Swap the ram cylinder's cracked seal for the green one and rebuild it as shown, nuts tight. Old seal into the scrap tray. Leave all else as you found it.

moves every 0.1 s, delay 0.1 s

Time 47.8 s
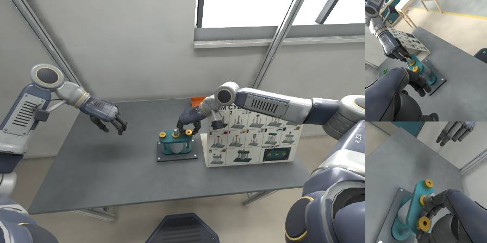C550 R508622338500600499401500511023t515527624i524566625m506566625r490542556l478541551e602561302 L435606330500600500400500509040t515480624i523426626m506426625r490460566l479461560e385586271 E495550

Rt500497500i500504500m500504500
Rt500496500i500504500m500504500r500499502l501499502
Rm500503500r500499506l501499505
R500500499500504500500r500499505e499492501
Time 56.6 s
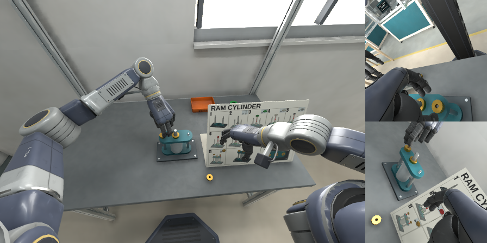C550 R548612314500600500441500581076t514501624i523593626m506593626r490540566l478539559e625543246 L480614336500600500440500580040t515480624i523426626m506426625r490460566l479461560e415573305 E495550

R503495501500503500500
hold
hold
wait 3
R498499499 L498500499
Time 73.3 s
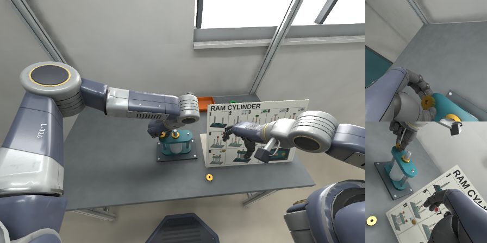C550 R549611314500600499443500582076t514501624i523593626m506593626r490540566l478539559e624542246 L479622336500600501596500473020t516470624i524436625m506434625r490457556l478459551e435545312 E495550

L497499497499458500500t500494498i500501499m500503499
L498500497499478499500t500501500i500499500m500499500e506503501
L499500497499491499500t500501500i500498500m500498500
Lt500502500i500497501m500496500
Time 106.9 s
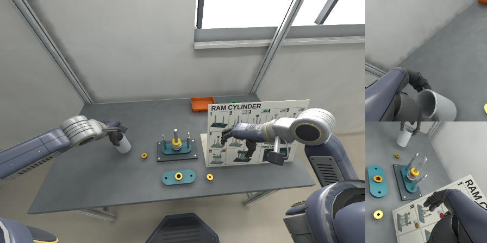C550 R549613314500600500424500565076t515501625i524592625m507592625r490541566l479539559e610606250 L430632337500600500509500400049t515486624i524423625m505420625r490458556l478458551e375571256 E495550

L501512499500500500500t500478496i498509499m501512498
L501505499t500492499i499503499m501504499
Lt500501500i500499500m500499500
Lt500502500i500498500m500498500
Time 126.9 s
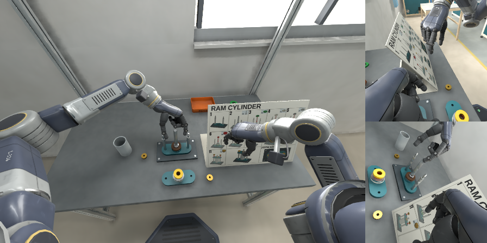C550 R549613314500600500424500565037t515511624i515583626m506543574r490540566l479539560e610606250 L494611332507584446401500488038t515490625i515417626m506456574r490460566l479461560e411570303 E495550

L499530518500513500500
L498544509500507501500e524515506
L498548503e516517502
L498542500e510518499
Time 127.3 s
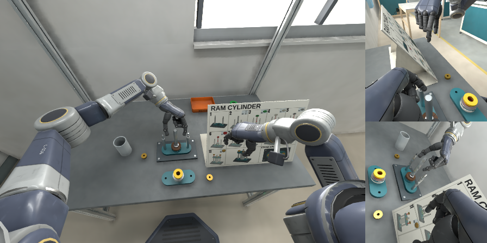C550 R549613314500600500424500565037t515511624i515583626m506543574r490540566l479539560e609606250 L493624338500584445400500501038t515490625i514417626m506456574r490460566l479461560e421574308 E495550

L499532499e507515497
L499519499e505508499
hold
hold
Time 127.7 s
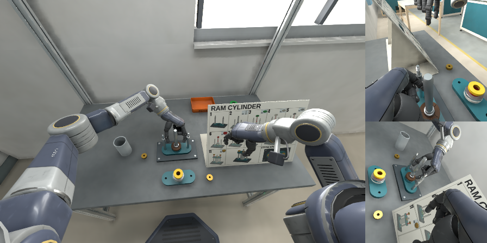C550 R549613314500600500424500565037t515511624i515583626m506543574r490540566l479539560e609606250 L493637338500584445400500501038t515490625i515417626m506456574r490460566l479461560e425581307 E495550

L500499499
hold
L499503499
L499510499
L500516499
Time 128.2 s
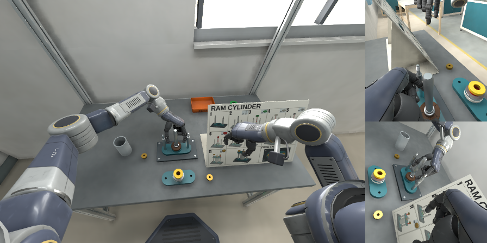C550 R549613314500600500424500565037t515511624i515583626m506543574r490540566l479539560e609606250 L493638338500584445400500500038t515490625i515417626m506456574r490460566l479461560e425582307 E495550

L500519499
L499517499
L499513499
L499508499
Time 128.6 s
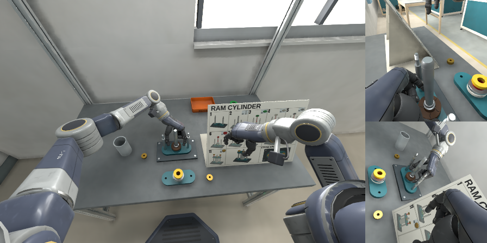C550 R549613314500600500424500565037t515511624i515583626m506543574r490540566l479539560e609606250 L493646338500584445400500500038t515490625i515417626m506456574r490460566l479461560e428585306 E495550

hold
hold
Lt500496500i500503500
Lt500489500i500511500
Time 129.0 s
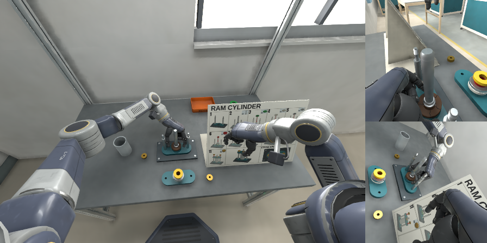C550 R549613314500600500424500565037t515511624i515583626m506543574r490540566l479539560e609606250 L493647338500584445400500500038t515490625i515417626m506456574r490460566l479461560e428586306 E495550

Lt500489500i500511500
Lt500490500i500512500
Lt500499499i501505499
Lt501495499i502509498m500500497r500499498l501499498
L500499498t501492499i502510498r500500497
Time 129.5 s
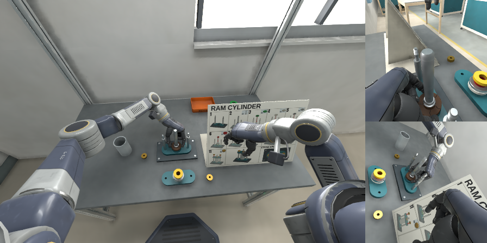C550 R549613314500600500424500565037t515511624i515583626m506543574r490540566l479539560e609606250 L493647338500584445400500500029t515484625i514424626m506456574r490460566l479461560e428586306 E495550

L499494498t501490498i501510498m500500497r500500497l501500497
L499488499m500500497r500500497l500500497
L499485499t501490499m500500497r500500497
L499484499m500500497r500500497l500500498e496491502
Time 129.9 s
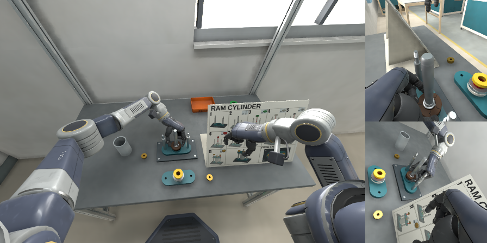C550 R549613314500600500424500565037t515511624i515583626m506543574r490540566l479539560e609606250 L493644338500584445400500500028t515484624i515425625m506456570r490460562l479461556e427584306 E495550

L500478499m500500497r500500497l501499498e494487502
L500472499
L499464499m500500497r500499497l500499498
L499459499
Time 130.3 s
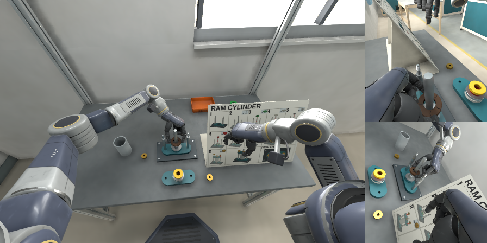C550 R549613314500600500424500565037t515511624i515583626m506543574r490540566l479539560e609606250 L493634338500584446400500500028t515484625i515425625m506456566r490460559l479460553e423578307 E495550

L499458498m500500497l500499498e493481502
L500460498e494480501
L499468498m500499499r499499499l500499499e497484502
L499478499e499489501
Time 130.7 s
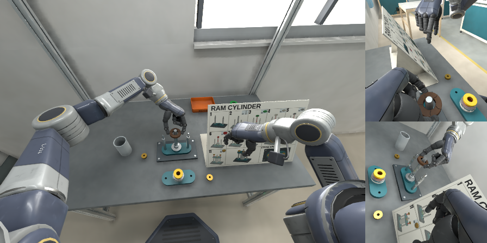C550 R549613314500600500424500565037t515511624i515583626m506543574r490540566l479539560e609606250 L493618338500584446400500500028t515484625i515425625m506456563r490459557l479459551e421572308 E495550

L500488499
hold
hold
L499500499
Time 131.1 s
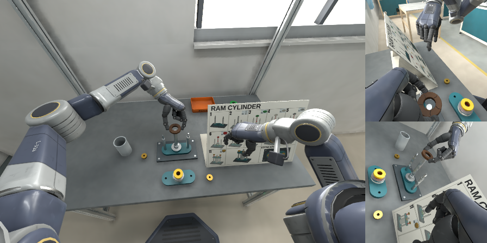C550 R549613314500600500424500565037t515511624i515583626m506543574r490540566l479539560e609606250 L493612338500584445400500500029t515484625i515425625m506455563r490458556l478458551e420569308 E495550

L499500501500499500500
L499499510500493500500
L499499520501486500500
L500499530501480500500
L502500538500475499500e500499500
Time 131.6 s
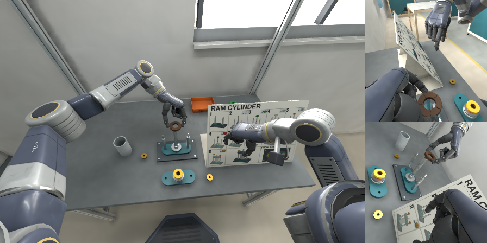C550 R549613314500600500424500565037t515511624i515583626m506543574r490540566l479539560e609606250 L494612343505584446401500490029t515484625i515425625m506455563r490458556l478458551e420569308 E495550

L505502541500472499500e501500501
L508504542500472500500e504500501
L513506541500472500500e508501503
L518508540501472500500e511501504
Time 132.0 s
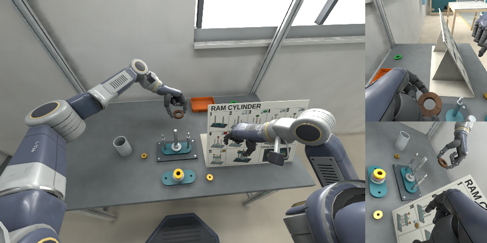C550 R549613314500600500424500565037t515511624i515583626m506543574r490540566l479539560e610606250 L497613361526584452412500452029t515484625i515425625m506455563r490458556l478458551e421569308 E495550

L522511539501472500500
L524513537501473500500
L524513535501474500500
L523512532501476500500
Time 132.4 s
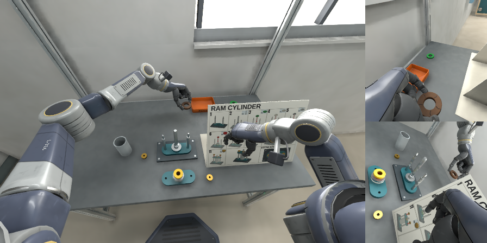C550 R549613314500600500424500565037t515511624i515583626m506543574r490540566l479539560e609606250 L507618379543584466439500421029t515484625i515425625m506455563r490458556l478458551e427570310 E495550

L518509524501482500500
L512506515501487500500
L506503507
hold
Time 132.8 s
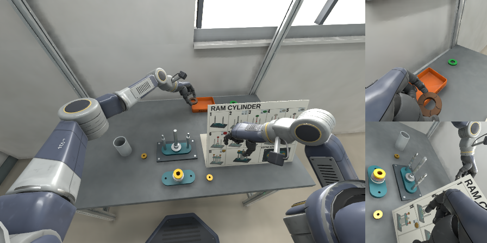C550 R549613314500600500424500565037t515511624i515583626m506543574r490540566l479539560e609606250 L515622391551584480464500407029t515484625i515425625m506455563r490458556l478458551e435570312 E495550

hold
L499499499500499500500
hold
hold
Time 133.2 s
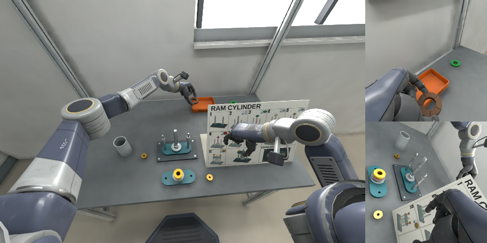C550 R549613314500600500424500565037t515511624i515583626m506543574r490540566l479539560e609606250 L515622392551584481466500406029t515484625i515425625m506455563r490458556l478458551e437570312 E495550

L499499498
L497499498 B500500499
L495499498 B501499498
L493499497500499500500e494496500 B502498496
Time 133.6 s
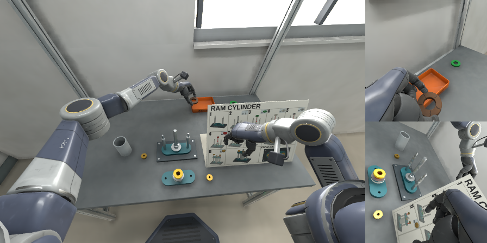C550 R549613314500600500424500565037t515511624i515583626m506543574r490540566l479539560e609606250 L515622392551584481466500406029t515484625i515425625m506455563r490458556l478458551e436570312 E495550

L491499496 B503497494
L488499495500499500500 B503497493
L485499495500498500500 B503496492
L483499494500498500500 B504496490
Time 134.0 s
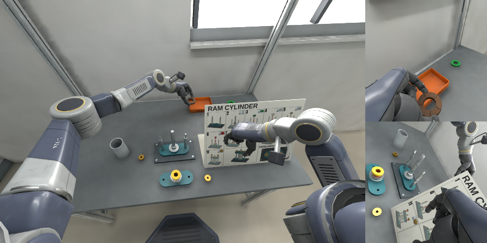C550 R549613314500600500424500565037t515511624i515583626m506543574r490540566l479539560e609606250 L510622391552584482468500405029t515484625i515425625m506455563r490458556l478458551e431569311 E495550

L481499493500498500500 B505495488
L479499493500498500500 B506494487
L477499492500497500500 B506494486
L476499491500497500500e476494490 B507494484
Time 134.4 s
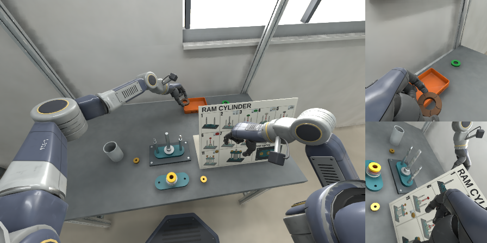C550 R549613314500600500424500565037t515511624i515583626m506543574r490540566l479539560e609606250 L502622389552584484471500404029t515484625i515425625m506455563r490458556l478458551e422568309 E495550

L473499489500497500500e476493490 B507493483
L471500489500497500500 B508492482
L471500488500496500500 B508491481
L470499488500496500500 B509491480
